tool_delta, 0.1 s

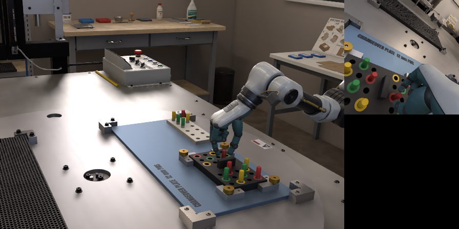R 157 472 1065, 0 100 0, -98 0 -19, 9, tips 15 29 124, 15 64 125, 6 43 72, -10 40 63, -21 39 57. Base. Camera 533, 1 33 94, 100 -4 0

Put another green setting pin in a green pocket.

R485503481500500500501t500500500i500500500m501500502r500500502l500500501 B500500500
